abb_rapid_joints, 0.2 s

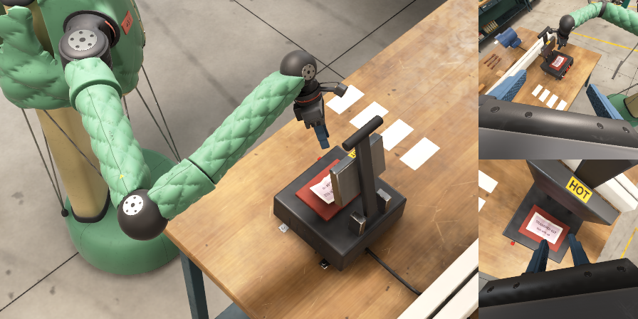R joints 88 71 -69 117 -112 104 37, 718 -488 1218, 34 -32 -88, -3 -94 33, 37. L joints 93 26 -41 89 -66 88 -42, 740 5 1565, -4 -82 -57, -89 28 -35, 110. Torso joints 707. Camera 585 -1629 2688, -4 59 -81, 100 4 -3
T_ROB_R: MoveAbsJ [87.7,70.7,-69.4,116.6,-111.5,104.4,37.4], vmax, fine, tool0;
T_ROB_R: g_MoveTo 36.7;
T_ROB_L: MoveAbsJ [92.5,25.5,-40.9,89.0,-66.2,88.1,-42.4], vmax, fine, tool0;
T_ROB_L: g_MoveTo 110.0;
Set_torso [706.6];

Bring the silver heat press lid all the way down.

T_ROB_R: MoveAbsJ [90.2,70.3,-68.3,114.6,-109.0,106.9,26.3], vmax, fine, tool0;
